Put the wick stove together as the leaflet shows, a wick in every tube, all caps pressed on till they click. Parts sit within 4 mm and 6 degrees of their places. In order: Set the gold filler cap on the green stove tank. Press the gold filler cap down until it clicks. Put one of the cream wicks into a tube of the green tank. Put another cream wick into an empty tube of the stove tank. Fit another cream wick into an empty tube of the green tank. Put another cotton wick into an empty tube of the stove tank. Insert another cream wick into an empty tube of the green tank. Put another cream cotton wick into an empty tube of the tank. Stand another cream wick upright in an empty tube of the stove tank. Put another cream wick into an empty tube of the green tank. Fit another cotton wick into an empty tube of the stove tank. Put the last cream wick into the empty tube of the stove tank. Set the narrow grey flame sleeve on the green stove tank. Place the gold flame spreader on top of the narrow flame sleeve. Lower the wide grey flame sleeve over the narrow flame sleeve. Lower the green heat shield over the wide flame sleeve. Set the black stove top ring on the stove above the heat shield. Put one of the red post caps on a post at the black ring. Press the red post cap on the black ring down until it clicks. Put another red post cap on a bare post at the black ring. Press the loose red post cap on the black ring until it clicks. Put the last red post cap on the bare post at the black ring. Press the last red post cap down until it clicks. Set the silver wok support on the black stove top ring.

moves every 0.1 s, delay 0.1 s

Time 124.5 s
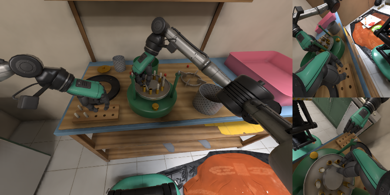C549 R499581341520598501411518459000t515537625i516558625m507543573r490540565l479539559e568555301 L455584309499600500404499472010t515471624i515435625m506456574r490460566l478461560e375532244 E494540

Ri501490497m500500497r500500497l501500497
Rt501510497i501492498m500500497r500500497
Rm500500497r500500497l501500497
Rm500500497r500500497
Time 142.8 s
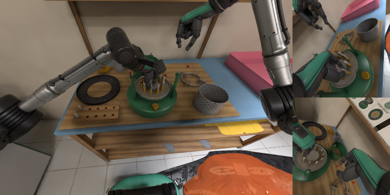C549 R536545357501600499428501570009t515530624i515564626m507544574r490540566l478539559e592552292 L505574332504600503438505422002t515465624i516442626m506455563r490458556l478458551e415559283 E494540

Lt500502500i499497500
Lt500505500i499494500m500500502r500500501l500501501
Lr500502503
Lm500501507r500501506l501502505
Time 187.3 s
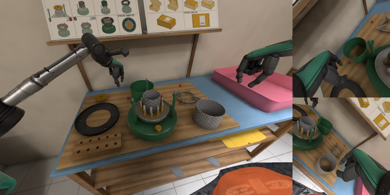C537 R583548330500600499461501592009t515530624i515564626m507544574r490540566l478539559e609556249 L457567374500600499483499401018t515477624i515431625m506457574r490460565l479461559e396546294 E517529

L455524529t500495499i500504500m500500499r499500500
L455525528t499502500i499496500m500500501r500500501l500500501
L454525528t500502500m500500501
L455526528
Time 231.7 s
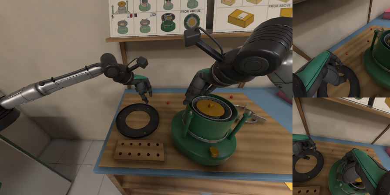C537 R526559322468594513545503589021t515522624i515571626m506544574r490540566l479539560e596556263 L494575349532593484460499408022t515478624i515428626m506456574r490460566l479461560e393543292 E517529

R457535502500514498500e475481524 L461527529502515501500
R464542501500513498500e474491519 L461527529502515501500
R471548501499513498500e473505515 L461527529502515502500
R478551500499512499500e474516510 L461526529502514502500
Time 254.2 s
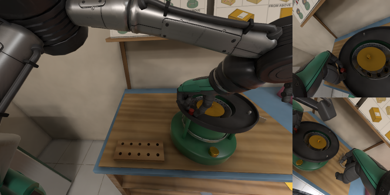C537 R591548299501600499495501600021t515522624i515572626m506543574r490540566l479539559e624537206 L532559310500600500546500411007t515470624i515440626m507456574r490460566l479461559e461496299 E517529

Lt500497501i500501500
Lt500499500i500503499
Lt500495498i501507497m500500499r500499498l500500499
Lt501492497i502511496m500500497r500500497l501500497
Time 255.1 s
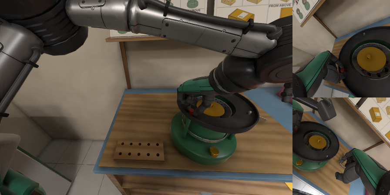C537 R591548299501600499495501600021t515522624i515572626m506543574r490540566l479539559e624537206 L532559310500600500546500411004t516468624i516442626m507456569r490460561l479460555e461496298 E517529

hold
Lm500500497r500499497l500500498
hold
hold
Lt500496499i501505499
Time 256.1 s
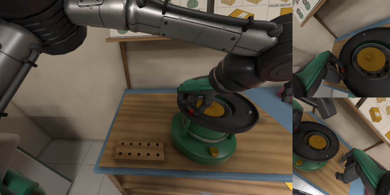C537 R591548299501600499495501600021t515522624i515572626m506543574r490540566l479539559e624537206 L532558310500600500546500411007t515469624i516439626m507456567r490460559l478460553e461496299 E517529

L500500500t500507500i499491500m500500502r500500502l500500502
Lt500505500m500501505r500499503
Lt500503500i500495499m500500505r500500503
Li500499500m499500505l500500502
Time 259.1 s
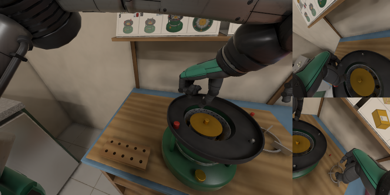C537 R591547299501600499495501600021t515522624i515572626m506543574r490540566l479539559e625537206 L533549310500600500546500411017t515475624i515431626m506457574r490460566l479461560e461493297 E517529

hold
hold
hold
hold
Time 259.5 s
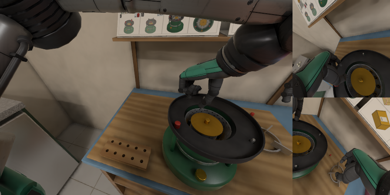C537 R591548299501600499495501600021t515522624i515572626m506543574r490540566l479539559e624537206 L533549310500600500546500411017t515475624i515431626m506457574r490460566l479461560e460493297 E517529

hold
hold
E499500
E484503
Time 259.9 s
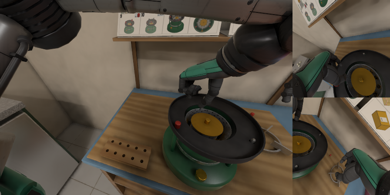C537 R591547299501600499495501600021t515522624i515572626m506543574r490540566l479539559e625537206 L533549310500600500546500411017t515475624i515431626m506457574r490460566l479461560e461493297 E517529

E456508
E420515
E388521
E370524
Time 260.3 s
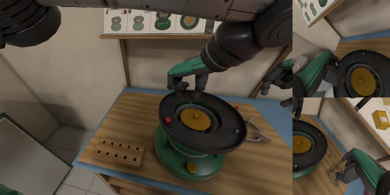C539 R577547314501600499477501597021t515522624i515572626m506543574r490540566l479539559e626536229 L517548315500600500561500421017t515475624i515431626m506457574r490460566l479461560e449493289 E507531

E369525
E387521
E420515
hold
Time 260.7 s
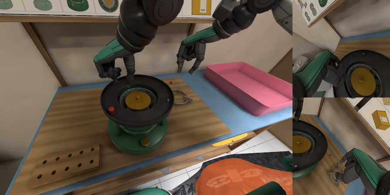C544 R525545342501600500433501574021t515522624i515572626m506543574r490540566l479539559e610535291 L472546314500600500592500461017t515475624i515431626m506457574r490460566l479461560e425491258 E478536

hold
hold
hold
hold
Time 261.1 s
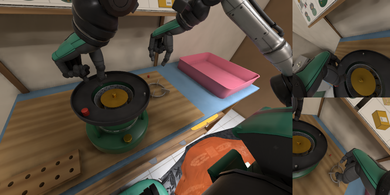C545 R512545344501600500425501567021t515522624i515572626m506543574r490540566l479539559e602534303 L463546311500600500596500471017t515475624i515431626m506457574r490460566l479461560e422491250 E471537

hold
R501500502i500498500 L501499501
R501498506t500503499i500496499 L500492502500501500500e502492494
R500497512t501512498i502487497m500500498r500500498l500500499 L498484502500503500500e503485488
R499508524501500499500t500502500i500497499m499500500r499500500l500500501 L492481503500509500500e495487484
R499523536502501498500t501510498i501490498m500500498r500500498l500500499 L487483504500515500500e484494483
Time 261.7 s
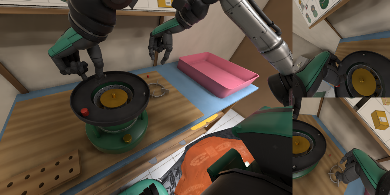C545 R512544347501600500425501566010t515529623i516564624m506544573r490540565l479539559e600535305 L463542311500600501595500468017t515475624i515431626m506457574r490460566l479461560e422487247 E471537

R498533543503501497500t500496501i499505501m500500501r500500501l500500501 L482489505500518500500
R498535545503501497500i499505501 L481493506500519500500
R498536545504501497500 L481496506500519500500
R498537545504502497500 L482497505500519500500
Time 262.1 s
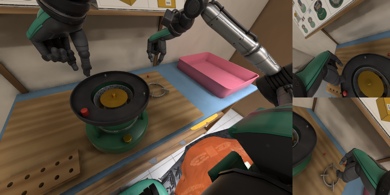C545 R512556363505600503426502567013t515527624i515567625m506543574r490540566l478539560e596539309 L456538313500600501584500446017t515475624i515431626m506457574r490460566l479461560e413488240 E471537

R498537545504502497500 L483498505500519500500
R498537545504502497500 L483500505500520500500
R498537545505501496500 L483500505500520500500
R497537544505501496500 L483501504499519500500
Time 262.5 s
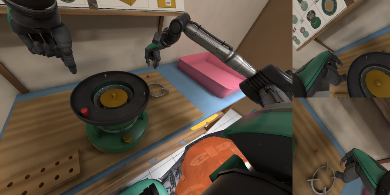C545 R511571381510599507428502569015t515526624i515568625m506544574r490540566l478539560e589544313 L448537314500600501566500425017t515475624i515431626m506457574r490460566l479461560e403493234 E471537

R497537544505502497500 L483501505500519500500
R498537544504502497500 L483503505500519500500
R498538544504502497500e473509512 L482505505500519500500
R498537544504501497500 L482506505500519500500
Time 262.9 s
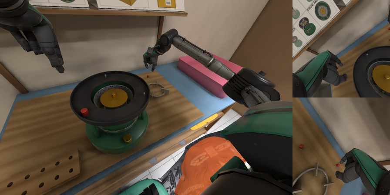C545 R510585398515598512429502570015t515526624i515569625m506544574r490540566l478539560e579549318 L441538316500600500544500410017t515475624i515431626m506457574r490460566l479461560e395499229 E471537

R498536542504501497500 L484510505500519500500
R498534538503501498500 L487513504500517500500
R499528525 L492513502500513500500
R500521513502500500500 L496511501500509500500
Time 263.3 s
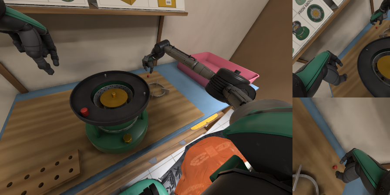C545 R509599413519597515430503571015t515526624i515569625m506544574r490540566l478539560e566552322 L435542317500600500521500402017t515475624i515431626m506457574r490460566l479461560e389506224 E471537

R501512505 L500507501
hold
L501501501499500500500
R500501501
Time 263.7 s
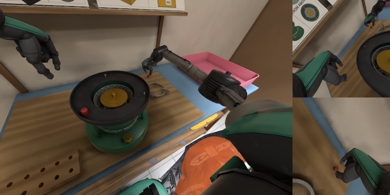C545 R509603415518597516430501571015t515526624i515569625m506544574r490540566l478539560e565554322 L434544317500600500515500401017t515475624i515431626m506457574r490460566l479461560e388507224 E471537

hold
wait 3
L501500502
R501502502 L501501503
L502501503
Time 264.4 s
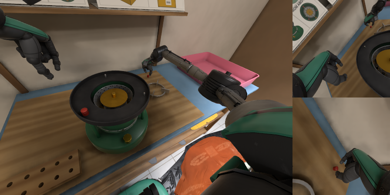C545 R509603415518597516430501571015t515526624i515569625m506544574r490540566l478539560e565554322 L435544317500600499515499401017t515475624i515431626m506457574r490460566l479461560e389507224 E471537

R501502502
hold
L500500501
hold
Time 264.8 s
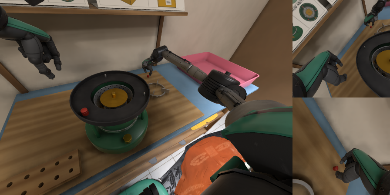C545 R509603415518597516430501571015t515526624i515569625m506544574r490540566l478539560e565554322 L435544317500600499515499401017t515475624i515431626m506457574r490460566l479461560e389507225 E471537

R501504501t500505500i500497500
R501511500
R502515500i500497500
R502512500500501500500t500504500i500497500
R501506501i500497500
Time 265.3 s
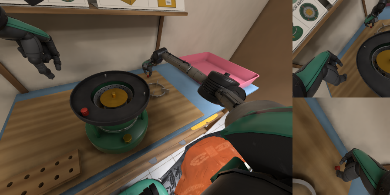C545 R509607415518597516430501571009t516530624i515566625m506543574r490540566l478539560e565555321 L435544317500600499515499401017t515475624i515431626m506457574r490460566l479461560e389507225 E471537

Rt500503500i500497500
Rt499503500i500496500
Rt499503500
Rt499504500i500496500
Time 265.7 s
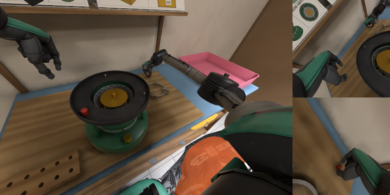C545 R509608415519597516430501572005t515533624i515563625m506543574r490540566l478539560e565555321 L435544317500600499515499401017t515475624i515431626m506457574r490460566l479461560e389507225 E471537

Rt500503499i500497499l501500499
Rt501507498i501493498m500500497r500500497l501500498
Ri501493497l501500497
Rt501509498i501492498m500500497r500500497
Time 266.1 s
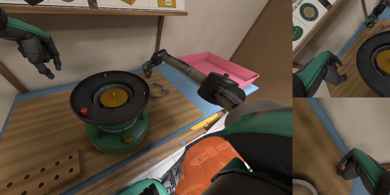C545 R509608415519597516430501572003t515535624i515561625m506544573r490540565l479539558e565555321 L435544317500600499515499401017t515475624i515431626m506457574r490460566l479461560e389507225 E471537

Rm500500497r500500497l501500497
R501496500m500500497r500500497
R500486498500501500500m500500497r500500497l501501498
R499473492500503500500t501508497m500500497r500500497l500500498
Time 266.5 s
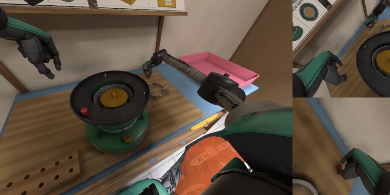C545 R509607415519597516430501572002t515535624i515561625m506544569r490540561l479539555e566555321 L435544317500600499515499401017t515475624i515431626m506457574r490460566l479461560e389507225 E471537

R498463480500505500500
R498458469500507500500m500500497r500501497l500500498
R497459460499509500500e526485494
R496462456499511500500t501507498m500500497l500501499e523485494
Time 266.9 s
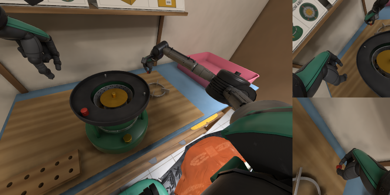C545 R508592406520597516436500577002t515535624i515561625m507544566r490541558l479539553e575550319 L435544317500600499515499401017t515475624i515431626m506457574r490460566l479461560e389507225 E471537

R496465453499512500500
R495467451499512499500m500501498r499501499l500501499
R495468451499512499500
R495468451499512500500
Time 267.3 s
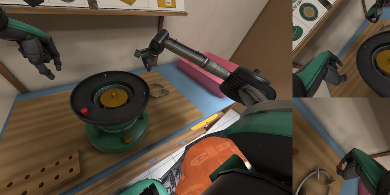C545 R507578387522597513449500586003t515535624i515561625m507545563r490541557l479540552e582546317 L435544317500600499515499401017t515475624i515431626m506457574r490460566l479461560e389507225 E471537

R496469450499513500500r500501499l500501499
R496470449498513500500
R495471449498513499500
R495472448498513499500e486490508
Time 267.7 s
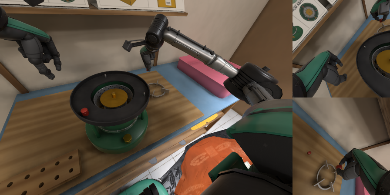C545 R505565366523597509465500594003t515535624i515561625m507545563r490542556l478541551e581543318 L435544317500600499515499401017t515475624i515431626m506457574r490460566l479461560e389507225 E471537

R495473447499513500500e485485508
R495474449499512500500e487471507
R494477451499510500500e491452503
R495479453498510499500e494440499
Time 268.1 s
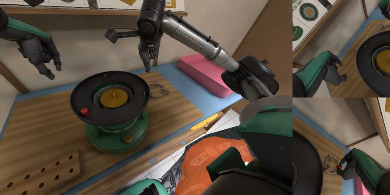C545 R503555345524597505481499598003t515535624i515561625m507545563r490542556l478542551e577533320 L435544317500600499515499401017t515475624i515431626m506457574r490460566l479461560e389507225 E471537

R496480450498510500500e492435493 Le500500499
R496483447498510500500e488438489
R496492447499510500500e484448489
R496503451499509499500e480461492
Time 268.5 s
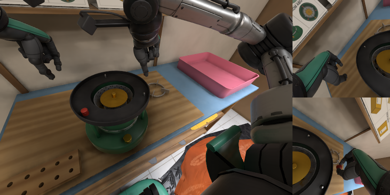C545 R501547325524597502494499600003t515535624i515561625m507545563r490542556l478542551e574509316 L435544317500600499515499401017t515475624i515431626m506457574r490460566l479461560e389507225 E471537

R498513467499506499500e485475494
R499517485e493484495
R500513497498501500500e498491496
R500507500e499493497
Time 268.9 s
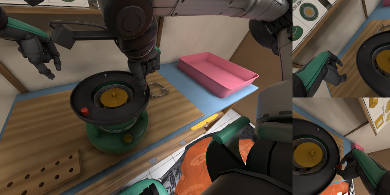C545 R501552314525597501501499600003t515535624i515561625m507545563r490542556l478542551e570502314 L435544317500600499515499401017t515475624i515431626m506457574r490460566l479461560e389507225 E471537

hold
hold
hold
hold
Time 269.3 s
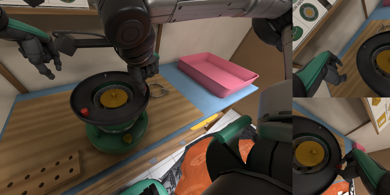C545 R500553313525597500501500600003t515535624i515561625m507545563r490542556l478542551e570501314 L435544317500600499515499401017t515475624i515431626m506457574r490460566l479461560e389507225 E471537

hold
R502502501
R502505501e501496497
R502508501e501494496
R501508501e500493496
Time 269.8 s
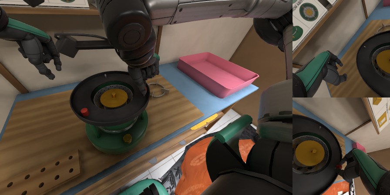C545 R501554313525597499501500600003t515535624i515561625m507545563r490542556l478542551e571500313 L435544317500600499515499401017t515475624i515431626m506457574r490460566l479461560e389507225 E471537

R501507501e499494497
R501506502e499495497
R501505502e498494496
R500504501e499494497
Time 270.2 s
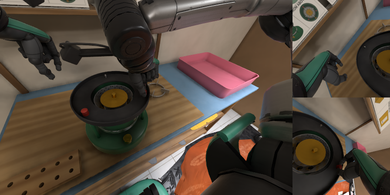C545 R501557313525597499501500600003t515535624i515561625m507545563r490542556l478542551e571498312 L435544317500600499515499401017t515475624i515431626m506457574r490460566l479461560e389507225 E471537

Re499495498
hold
hold
hold
Rt500503499i501495499
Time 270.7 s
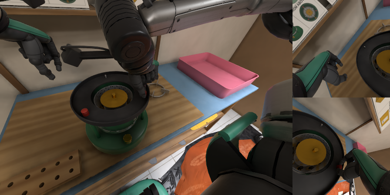C545 R501558313525597500501500600003t515535624i515561625m507545563r490542556l478542551e571497312 L435545318500600499515499401017t515475624i515431626m506457574r490460566l479461560e389507225 E471537

Rt501500500i500500501
Rt500499500i500501500
Rt500498500i500502500
Rt500498500i500502499
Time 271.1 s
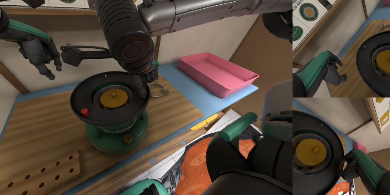C545 R501557313525597500501500600005t516534624i515563626m507545563r490542556l478542551e571497312 L435545318500600499515499401017t515475624i515431626m506457574r490460566l479461560e389507225 E471537

Rt500497500i500503500
Rt500493500i500505500m500499504r500500503l500499503
Rt500493500r500499504
Rm500500506r500498507l501498506
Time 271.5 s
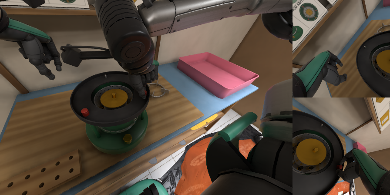C545 R501558313525597499501500600012t515529624i515567626m507544565r490542557l478541552e571497312 L435545318500600499515499401017t515475624i515431626m506457574r490460566l479461560e389507225 E471537

Rm500500506l501499503
Rm500500506r500500504
Rm499499505r500500502l500500502
R501497502500502501500m499500502r500500502
